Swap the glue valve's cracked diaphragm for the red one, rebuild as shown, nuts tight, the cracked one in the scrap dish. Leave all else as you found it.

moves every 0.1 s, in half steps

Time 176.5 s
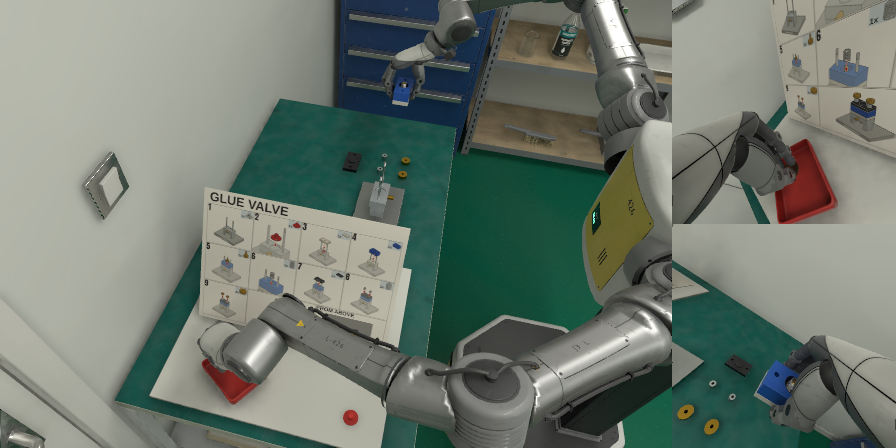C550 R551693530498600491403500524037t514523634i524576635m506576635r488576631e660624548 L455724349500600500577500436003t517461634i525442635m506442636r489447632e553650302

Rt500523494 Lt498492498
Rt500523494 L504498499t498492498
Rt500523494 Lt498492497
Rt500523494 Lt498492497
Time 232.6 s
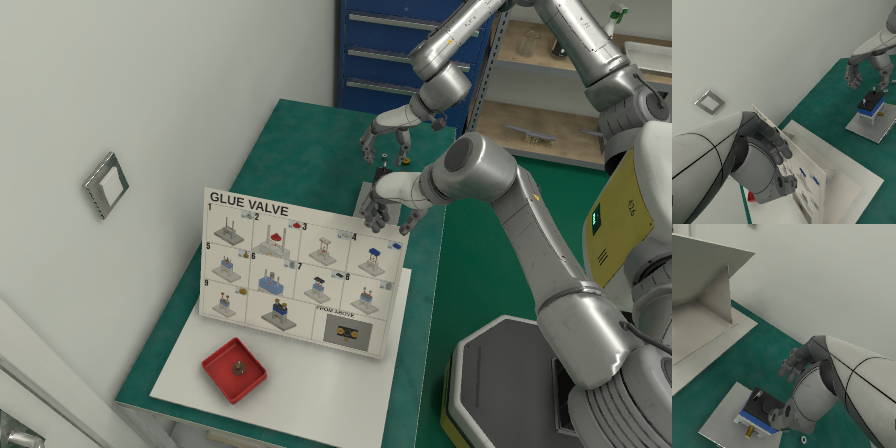C550 R535694464496599491403498522048t513518634i525583636m507582635r489583632e615610524 L531662387500600500586500448024t515470634i525429635m506429635r489428631e577612287

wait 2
Rt500497500i500504501m500502500r499499499
Rt498489501i500514502m500510501r499485494
Rt496479500i500523500m500520501r499467476
Rt496476498i500523498m500525500r500464455
Rt497482498i500516498m500520499r500478451
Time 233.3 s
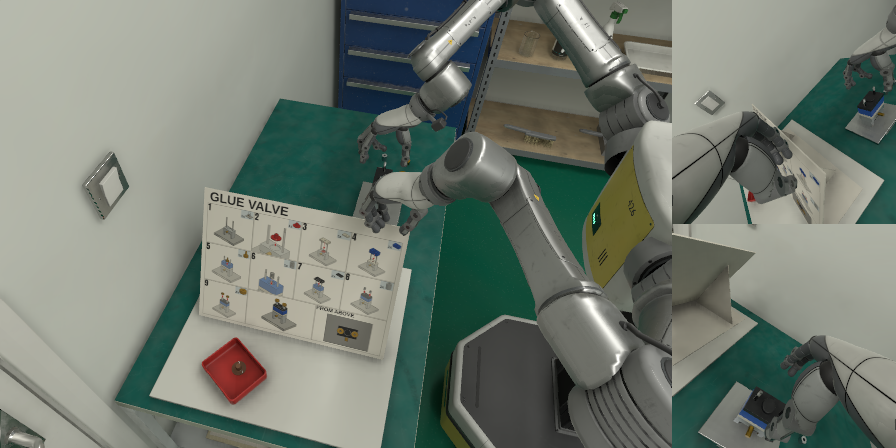C550 R535694464496599491403498522087t510499635i525605636m507601636r488550607e615610524 L531662387500600500586500448024t515470634i525429635m506429635r489428631e577612287

Rr501493466
hold
Rr501500495
R502496502t501504501i500499500m500498500
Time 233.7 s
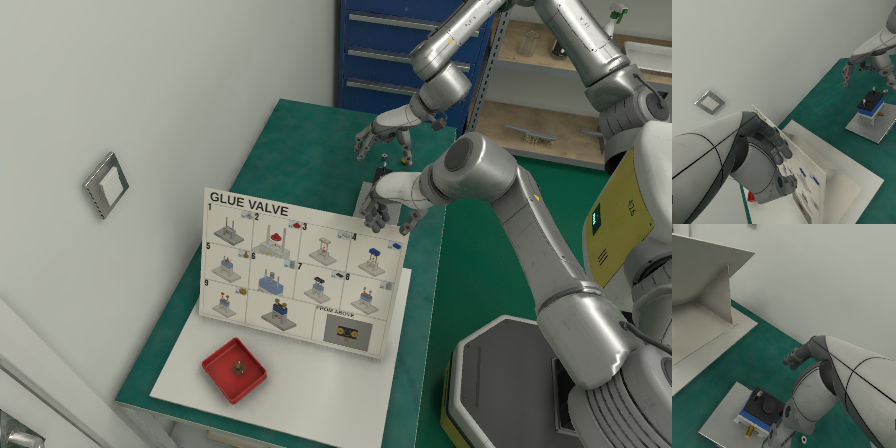C550 R535694464496599491403498522104t509490633i525611635m507612635r489543573e615610524 L531662387500600500586500448024t515470634i525429635m506429635r489428631e577612287

R503490508t501507501i500496500m500495500
R505482517502500500500t502510501i500494500m500491500e511492502
R505482544504502499500t502510500i501494499m500490500
R508488570506502499500t502509499m500489500
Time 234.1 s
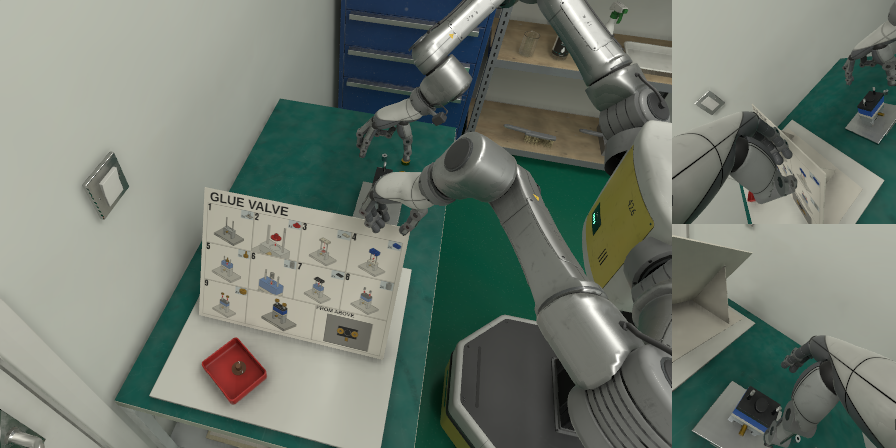C550 R535691468496600492403498523086t510501634i525603637m507604635r489544572e618608525 L531662387500600500586500448024t515470634i525429635m506429635r489428631e577612287

R512498593506502497500t502509500i500495499m500489500
R512508605508500497500t502509500i500493500m500489500
R512526605508500497500t502510500i500490500m500489500e541524536
R510546596506502497500t502510500i500489500m500489500
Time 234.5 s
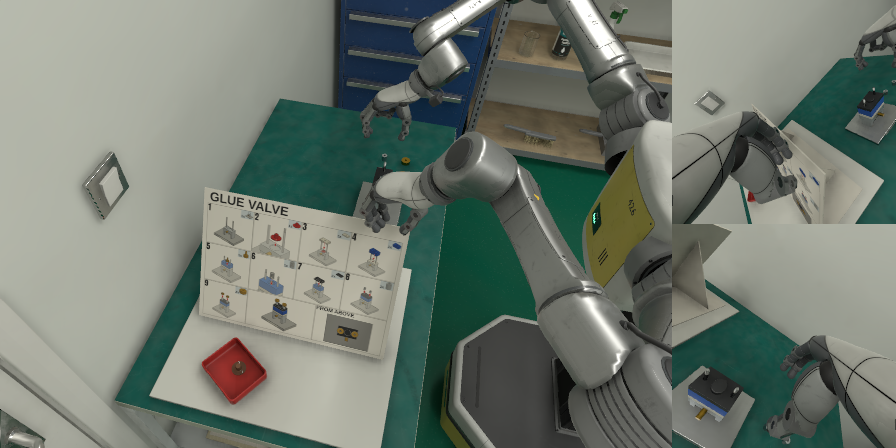C550 R537694489498600497403499523064t512512634i526594636m507590635r489544572e628613534 L531662387500600500586500448024t515470634i525429635m506429635r489428631e577612287

R509568576506502497500t502510500i500489500m500489500
R507586554t502509500i500490500m500489500
R505600532t501509500i500489500m500489500
R503606516t501509500i500489500m500495500e461540499
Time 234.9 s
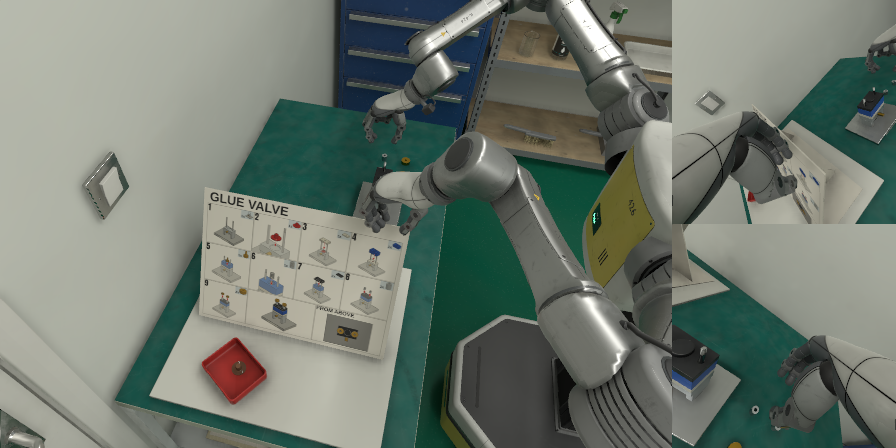C550 R538711502500600499403500524038t514523634i526581636m507576635r489544572e628620538 L531662387500600500586500448024t515470634i525429635m506429635r489428631e577612287

R503600504502500502500i500494500m500495500
R502586500t500502500i500494500
R502560498t500499500i500498500m500499500
R502536498t500504499i500495499m500497499r500500498
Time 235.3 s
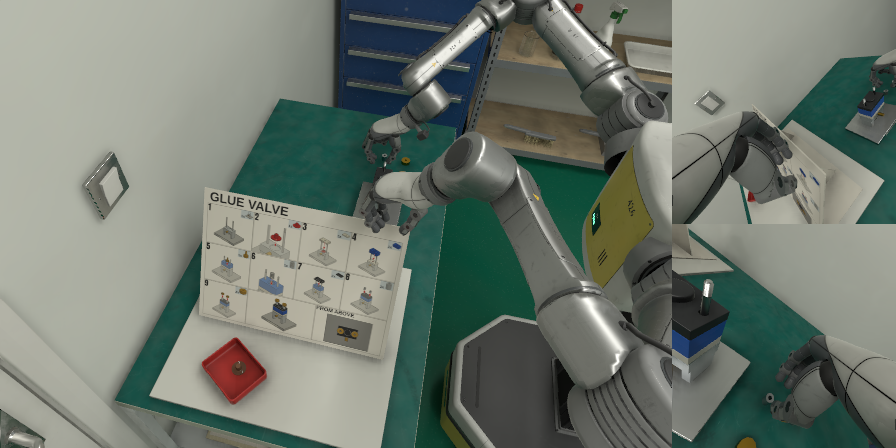C550 R538729502500600500403500524027t515528634i526572636m507571635r489544572e621628538 L531662387500600500586500448024t515470634i525429635m506429635r489428631e578612287

R504516497t500500501i500499500m500499500r500500499
Rt500501500i500498500m500499500
Rt500507499i499497499m500497499r500500499
Rt500501500i500501500m500501500r500500501
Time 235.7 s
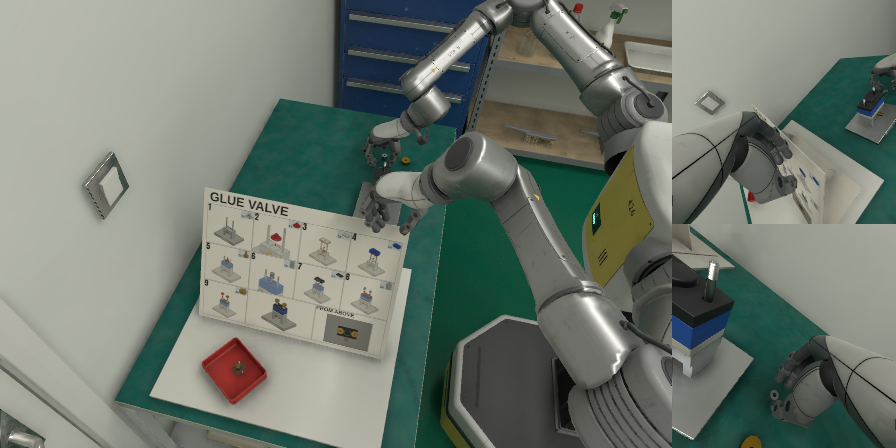C550 R538731502500600500403500524022t515531634i525570635m507570635r489544571e620629538 L531662387500600500586500448024t515470634i525429635m506429635r489428631e578612287

hold
Ri501502501
R502502500
R500506498
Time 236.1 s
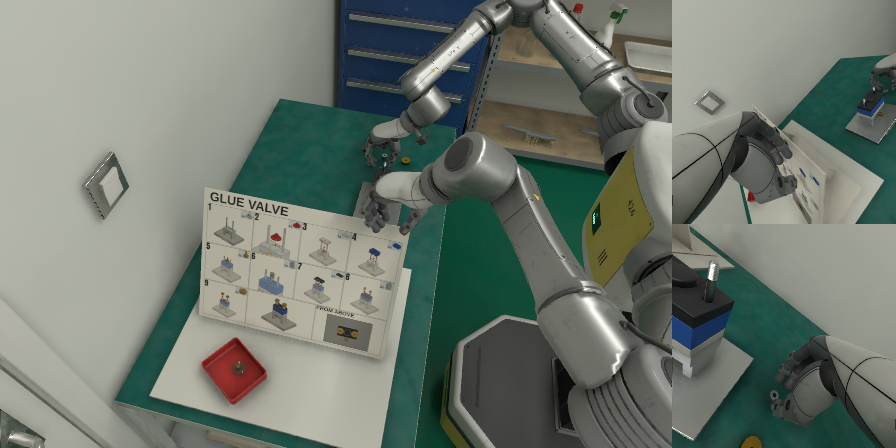C550 R538731502500600500403500524024t515531634i526571636m507571635r489544572e620629538 L531662387500600500586500448024t515470634i525429635m506429635r489428631e578612287

R500514498500502500500
R502522498
R502524500
R502518500500500500500
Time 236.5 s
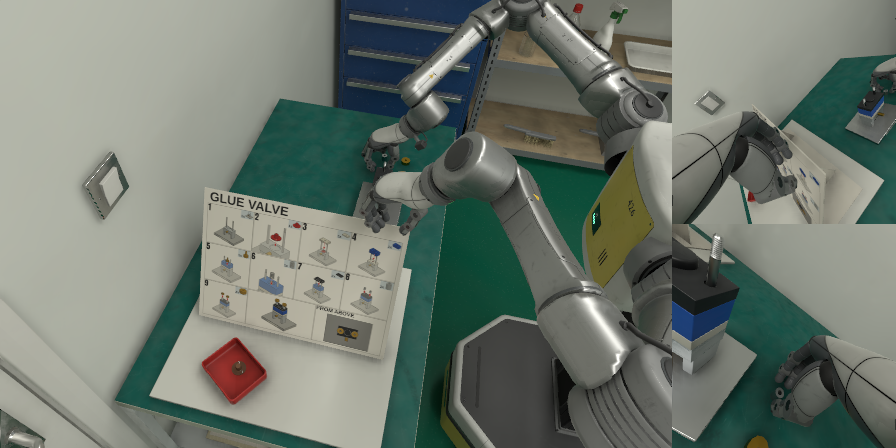C550 R538736502500600500403500525024t515530634i526571636m507571635r489544572e618632537 L531662387500600500586500448024t515470634i525429635m506429635r489428631e578612287

R502508500
hold
R502498498
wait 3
Rt500503500i500497500m500499500
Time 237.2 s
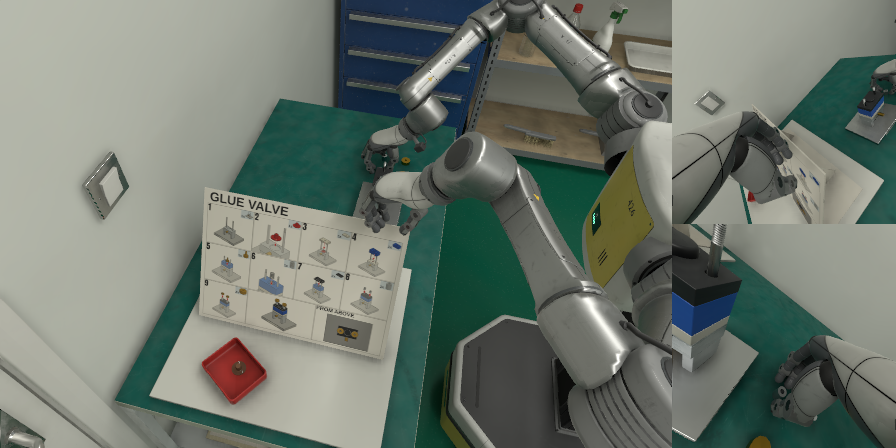C550 R538737502500600500403500525024t515530634i526571636m507571635r489544572e618633537 L531662387500600500586500448024t515470634i525429635m506429635r489428631e578612287

Rt501506500i500494500m500495500
Ri500493500
Rt501505500i500493499m500495500
Rt501505500i500493499m500495500
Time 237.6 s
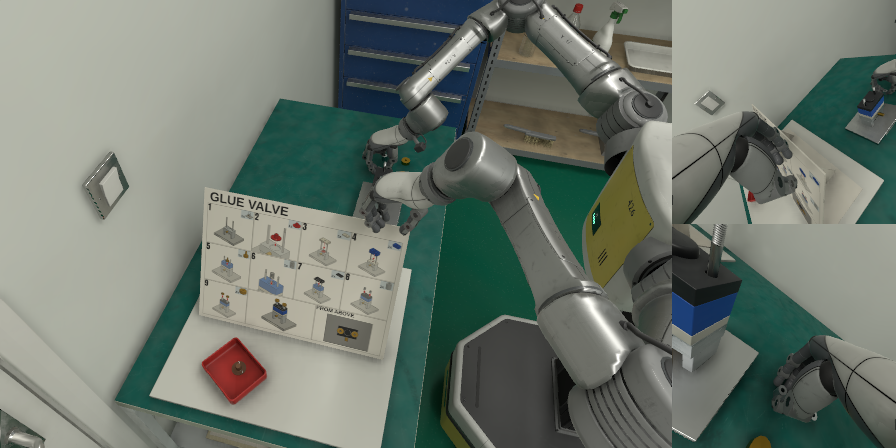C550 R538737502500600500403500525012t516536634i526564636m507566635r489544572e618633537 L531662387500600500586500448024t515470634i525429635m506429635r489428631e578612287

Ri500494500m500495500
Ri499497500m500495500
R502498500500498500500t500499500i499501500m500495500
Rt501504499i499497499m500499500
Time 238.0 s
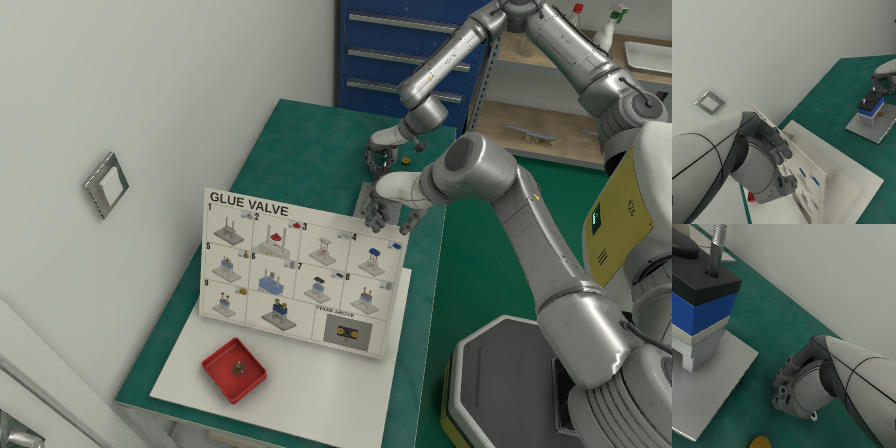C550 R538737502500600500403500524007t516537635i526560636m507561636r489544572e618633537 L531662387500600500586500448024t515470634i525429635m506429635r489428631e578612287

Rt501510497i499495498m500499498r500500498
R502488500t501512496i499494498m500499498r500500497
R502474500500502500500t501510497m500497498r500500497
R502448498t501509498r500500497
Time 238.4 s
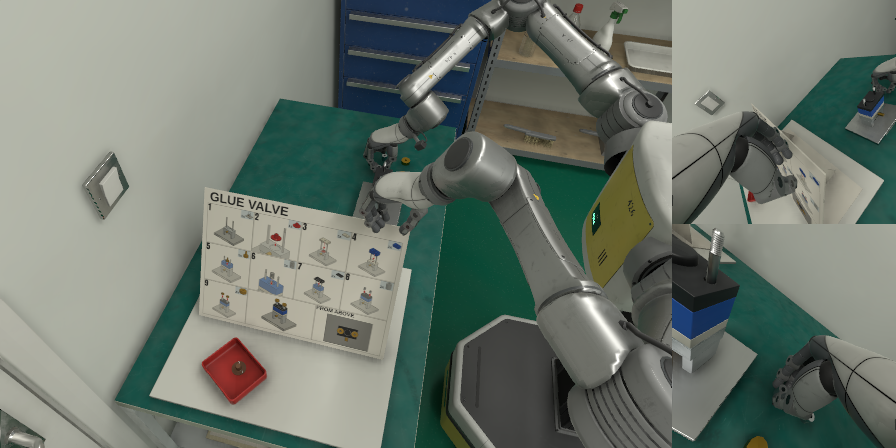C550 R538735502500600500403500524005t517539634i526560636m507562635r489544569e619631537 L531662387500600500586500448024t515470634i525429635m506429635r489428631e578612287

R504426497t500508497i499494498r500500497e520458497
R502406498t501509497r500500497
R501394496t501511497i498493498m499496498r500500497
R500392486500496500500t501512497m499495498r500501497
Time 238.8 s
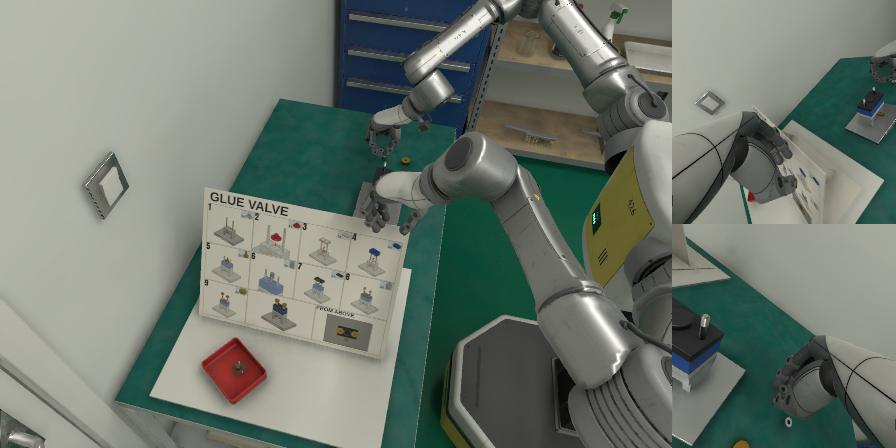C550 R538717502500600500403500525005t517539634i526560636m507562635r489544565e625622538 L531662387500600500586500448024t515470634i525429635m506429635r489428631e577612287

R500394474500494500500t501512497i498493498r500501497
R496406452500490498500t501511496i498492497r500501497e503462481
R492422430500486498500t500511496
R491446410500482500500t500511496r500501498
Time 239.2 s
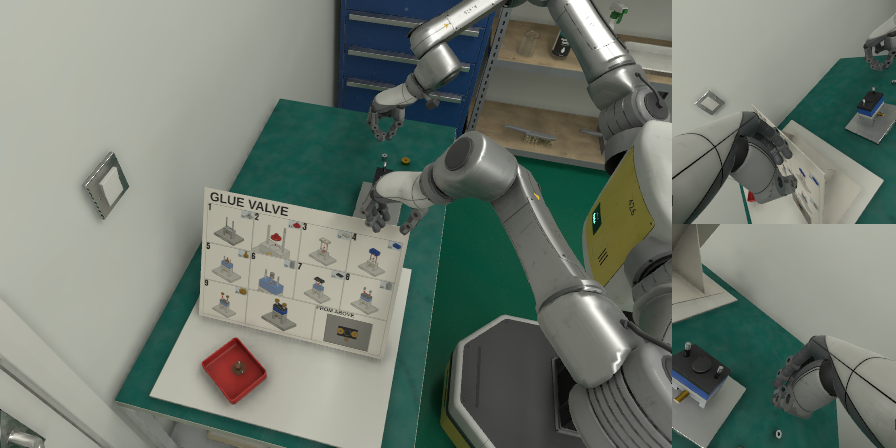C550 R537698493500600500402500518005t517539634i526560636m506561635r489545562e628614535 L531662387500600499586500448024t515470634i525429635m506429635r489428631e577612287

R491466398500480500500t500512496
R490484392500478500500t500512496r500501499e444484457
R490494392500478500500t500512496e439486454
R491504402500480500500t500512496e442494457
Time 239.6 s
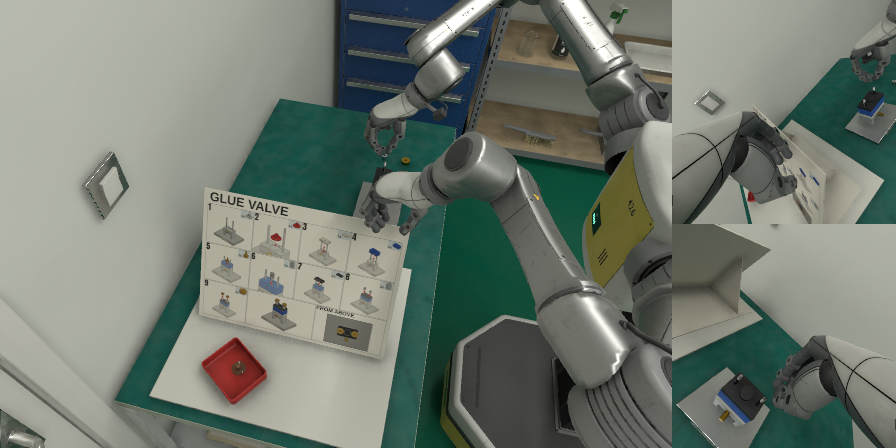C550 R534694471500600501400500503005t517539634i526560636m506561635r489546560e618610527 L531662387500600499586500448024t515470634i525429635m506429635r489428631e577612287

R494510418498484500500t500512496e449500462
R497516448498490500500t500512496
R499514472498494500500t500512497
R500510490t499512497
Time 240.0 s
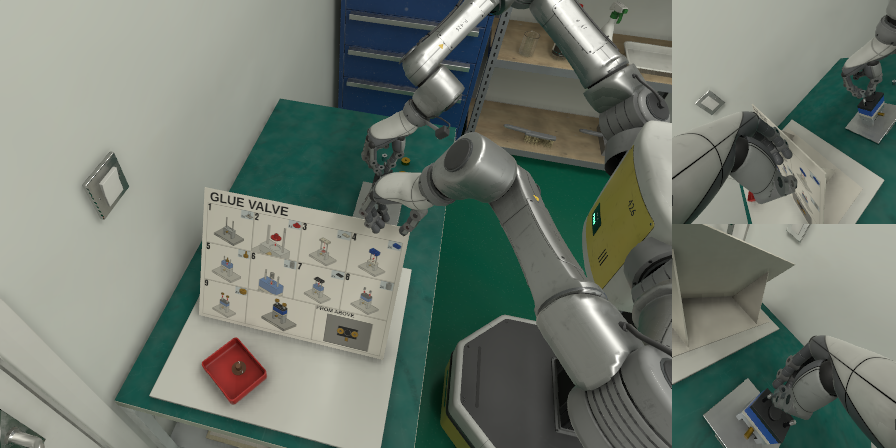C550 R533697459500600500400500495005t517539634i526560636m506561635r489546560e611610521 L531662387500600500586500448024t515470634i525429635m506429635r489428631e577612287

Rt499512496
Rt499512496m500497499
Rt499512496
Rt499512496
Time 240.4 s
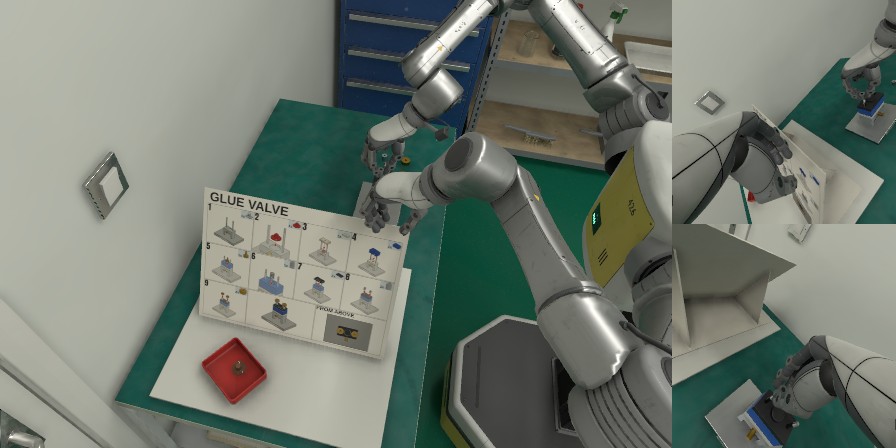C550 R533697459500600500400500494005t517539635i526560636m506561635r489546560e610610521 L531662387500600500586500448024t515470634i525429635m506429635r489428631e577612287

R504498501498500502500t499512496m500496498
R506498501496500503500t499512496
R506498501494500503500t499511496
R506500499494500503500t499511496
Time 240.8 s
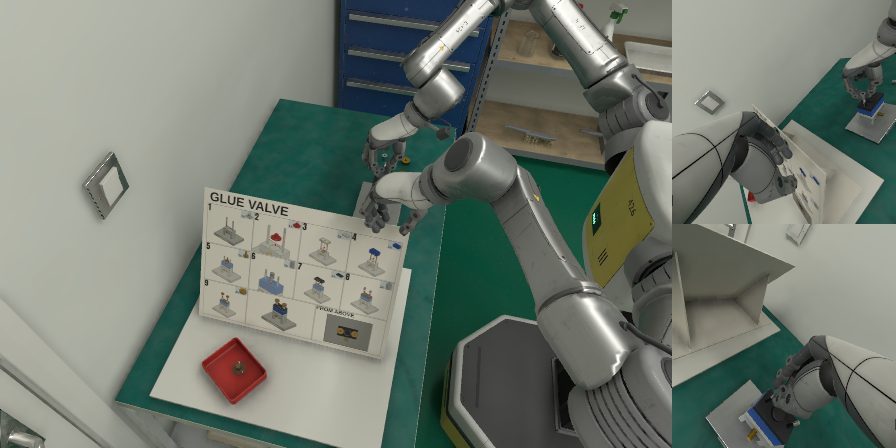C550 R533697459499600498400499495005t517539634i526560636m506561635r489546560e611611522 L531662387500600500586500448024t515470634i525429635m506429635r489428631e577612287

R504504499496500503500t498512496
R504508499t498512497i499493498
R502510502t498512497
R502510500t498512496
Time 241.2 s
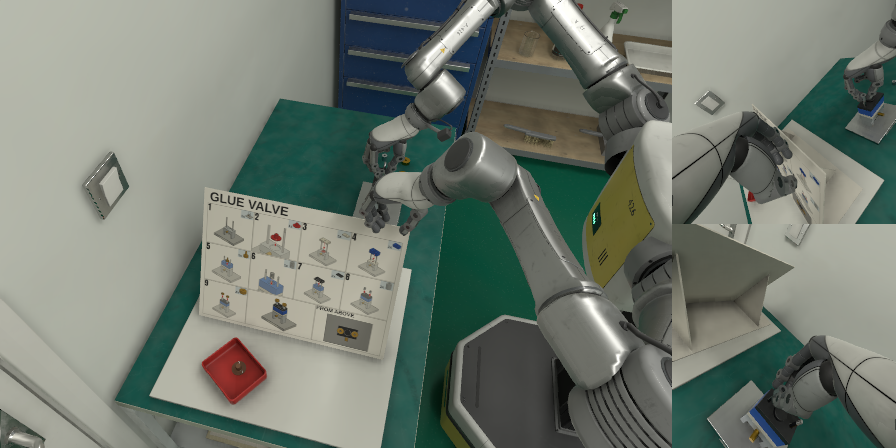C550 R534699459498600496400498495005t517539635i526560636m506561635r489546560e611612523 L531662387500600500586500448024t515470634i525429635m506429635r489428631e577612287

R502510500t498512496
R504510499t498511496
R502508500t498511496i498493497
R502506500t498511496
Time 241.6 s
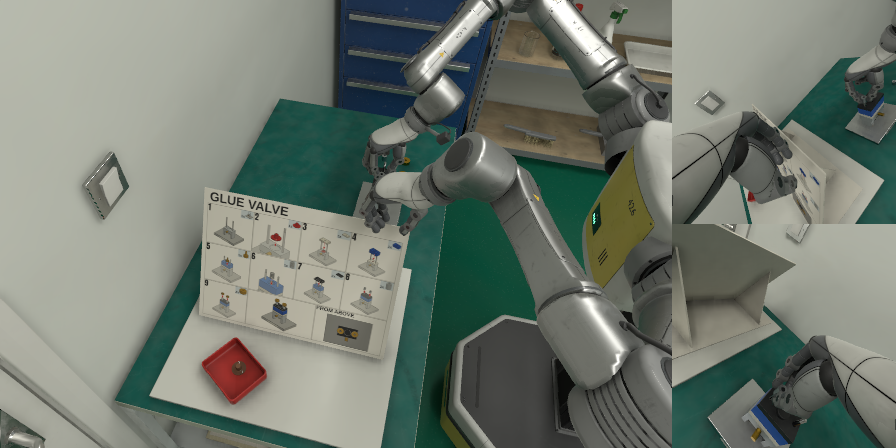C550 R534701459498600496400498495004t517540634i527559636m506561635r489546560e610613523 L531662387500600500586500448024t515470634i525429635m506429635r489428631e577612287

Rt498511496
Rt498511496m500497499
R502498500t498511496
Rt498511497
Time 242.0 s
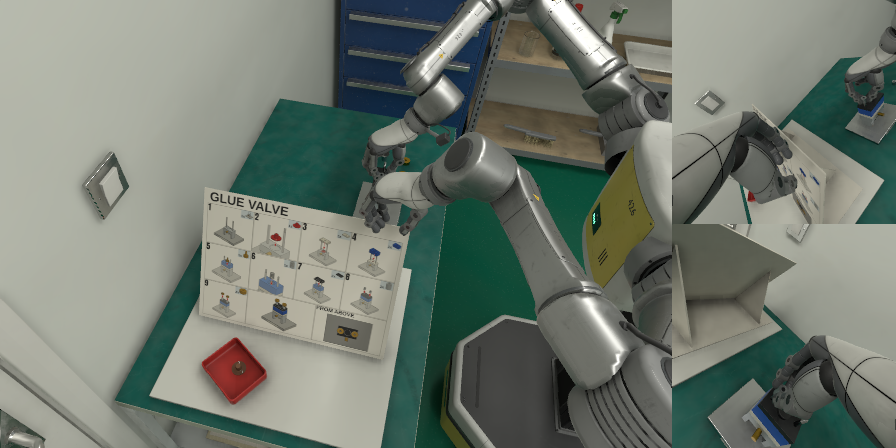C550 R534702459498600496400498495005t517539634i526559636m506561635r489546560e610613522 L531662387500600500586500448024t515470634i525429635m506429635r489428631e577612287

R504500499t497511497
Rt497511497
R502500502t497511496
Rt497511496
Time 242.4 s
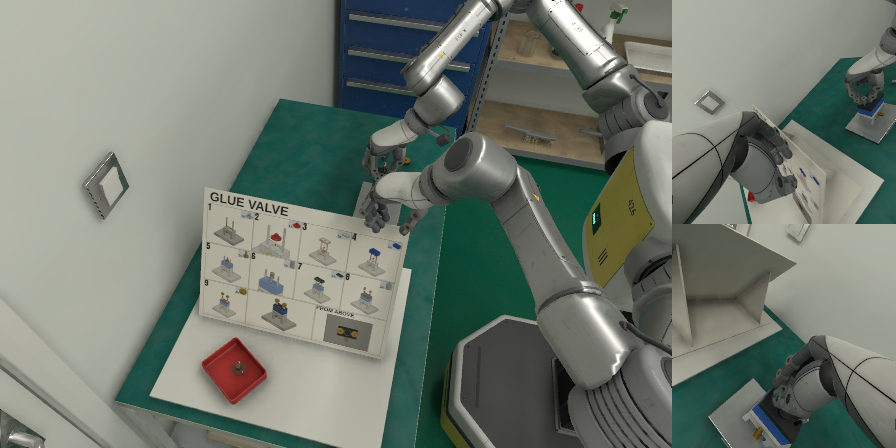C550 R534702458498600496400498495005t517539634i526559636m506561635r489546560e610613522 L531662387500600500586500448024t515470634i525429635m506429635r489428631e577612287

Rt497511496
R502500500t497511496
R502504500t497511497
R502508500t497511497
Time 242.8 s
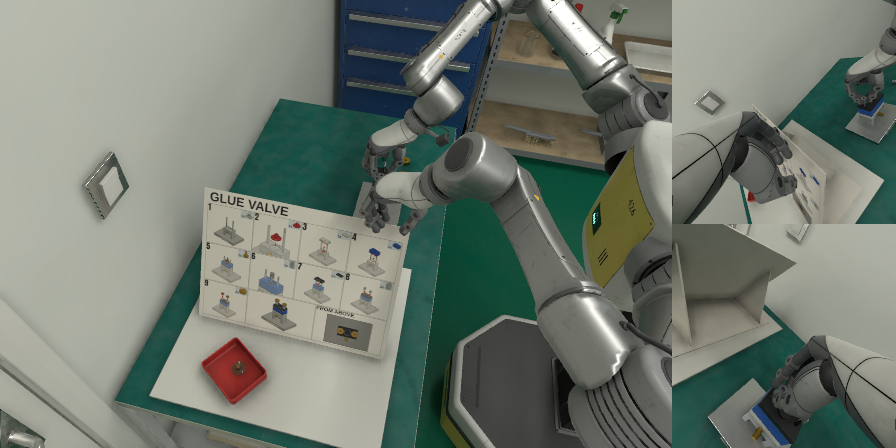C550 R534702459498600496400498495005t517540634i526560636m506561635r489546560e610613523 L531662387500600500586500448024t515470634i525429635m506429635r489428631e577612287

R502510500t497511497
R502512500t497511496
R504510499t497511496
R504508501t497511496
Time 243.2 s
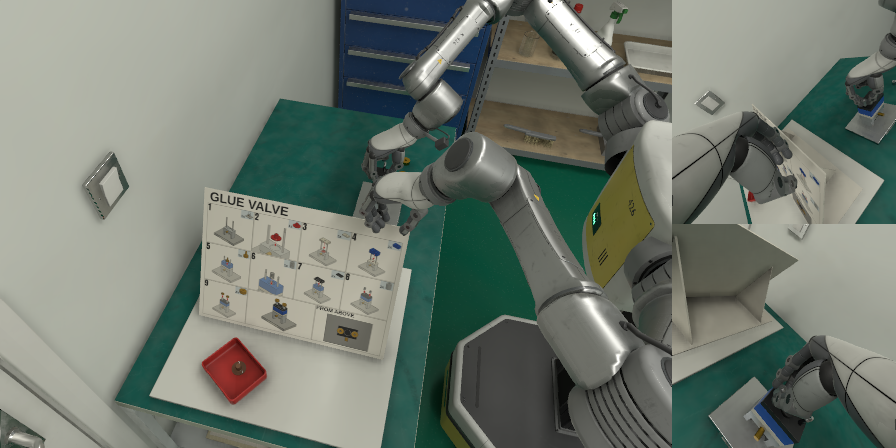C550 R534705458498600496400498495005t517539634i526560636m506561635r489546560e609615522 L531662387500600500586500448024t515470634i525429635m506429635r489428631e577612287

R502506502t497511496
R502504500t497511496
Rt497511497
Rt496511497
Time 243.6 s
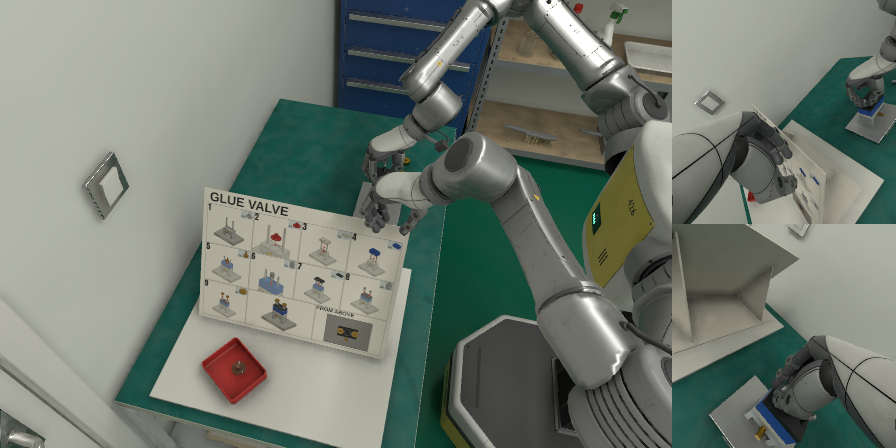C550 R534706459498600496400498495005t517539634i526560636m506561635r489546560e608615522 L531662387500600500586500448024t515470634i525429635m506429635r489428631e577612287

Rt496511497
Rt496511496
Rt496511496
Rt496511496
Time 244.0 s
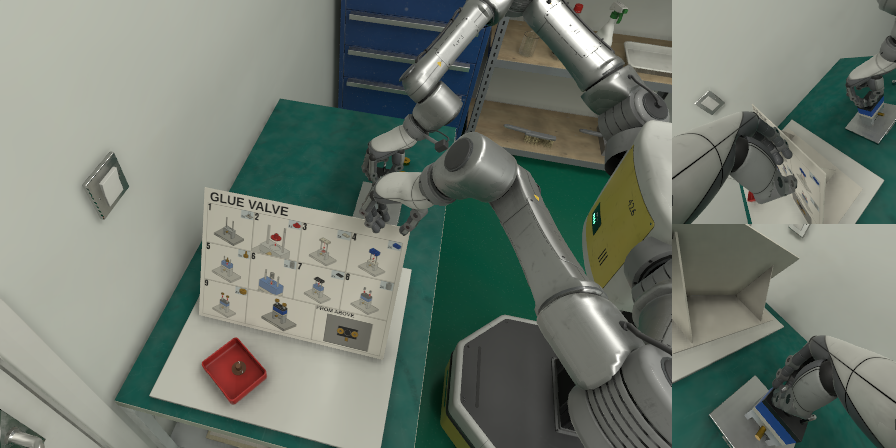C550 R534706458498600496400498495005t517539634i526559636m506561635r489546560e608615522 L531662387500600500586500448024t515470634i525429635m506429635r489428631e577612287

Rt497508497i499495498m500497499
Rt499503499i499498499m500499499
Rt500499500i500501500m500501500
hold
